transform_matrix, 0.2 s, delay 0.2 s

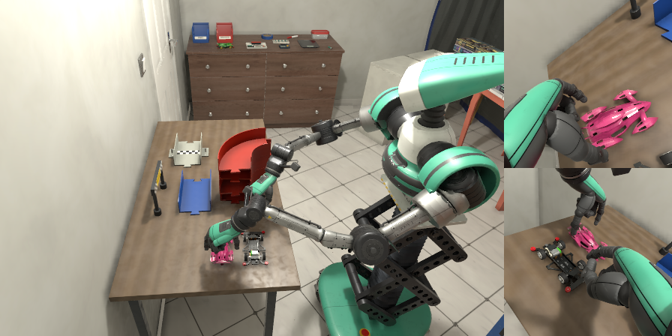R 548 21 916, -9 34 -94, 90 43 7, 0, tips 33 78 95, 29 109 121, 5 41 64, -10 37 59, -22 37 55. L 698 153 899, 0 -8 -100, -100 1 -1, 56, tips 15 2 125, 15 -95 125, 6 -44 74, -10 -40 66, -22 -39 59. Base. Camera 669 899 1763, -7 -80 -59, -100 7 2
right matrix: -0.429 0.899 -0.087 0.548 0.837 0.431 0.336 0.021 0.339 0.071 -0.938 0.916; gripper: 0.000; thumb: 0.033 0.078 0.095; index: 0.029 0.109 0.121; middle: 0.005 0.041 0.064; ring: -0.010 0.037 0.059; little: -0.022 0.037 0.055
left matrix: -0.006 -1.000 0.005 0.698 -0.997 0.006 -0.079 0.153 0.079 -0.005 -0.997 0.899; gripper: 0.056; thumb: 0.015 0.002 0.125; index: 0.015 -0.095 0.125; middle: 0.006 -0.044 0.074; ring: -0.010 -0.040 0.066; little: -0.022 -0.039 0.059
base: 0.000 0.000 0.000

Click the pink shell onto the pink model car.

right matrix: -0.429 0.899 -0.087 0.548 0.837 0.432 0.336 0.021 0.340 0.071 -0.938 0.916; thumb: 0.032 0.078 0.095
left matrix: -0.011 -1.000 -0.006 0.698 -0.996 0.011 -0.084 0.150 0.084 0.005 -0.996 0.884; thumb: 0.015 0.001 0.125; little: -0.021 -0.039 0.060
